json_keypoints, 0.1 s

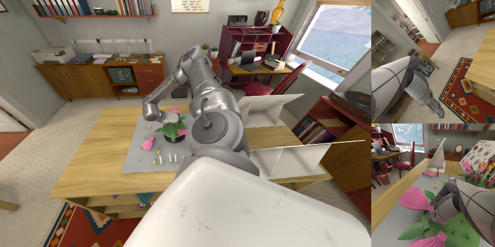R 424 -603 105, 21 -47 -85, -91 -42 1, 4, tips 16 35 134, 17 62 135, 7 49 68, -11 47 60. L 586 193 483, 0 0 -100, -100 0 0, 104, tips 9 10 133, 25 -112 135, 6 -113 135, -11 -113 131. Base. Head -65 45. Camera 89 -73 698, 30 -64 -71, -90 -43 0
{"right": {"points": [397.9, -545.9, 208.0, 434.2, -597.6, 105.3, 412.9, -607.6, 105.5], "thumb": [16.1, 35.4, 133.9], "index": [17.2, 61.6, 135.3], "middle": [6.9, 48.7, 67.8], "ring": [-10.7, 46.9, 60.1]}, "left": {"points": [586.6, 192.8, 603.4, 524.6, 192.9, 483.5, 648.3, 192.9, 483.3], "thumb": [8.8, 9.9, 133.1], "index": [24.9, -112.5, 134.8], "middle": [6.5, -112.5, 135.3], "ring": [-11.4, -113.3, 131.3]}, "base": [0.0, 0.0, 0.000], "head": [-1.127, 0.788]}

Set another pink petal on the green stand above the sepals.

{"right": {"points": [397.8, -547.3, 197.6, 432.3, -599.3, 94.7, 414.2, -607.8, 94.8], "thumb": [19.2, 64.8, 121.9], "index": [23.3, 32.5, 120.5], "middle": [6.9, 48.2, 68.0], "ring": [-10.7, 46.2, 60.4]}, "left": {"points": [586.9, 193.3, 602.9, 524.9, 193.4, 483.0, 648.6, 193.4, 482.9]}, "head": [-1.125, 0.788]}
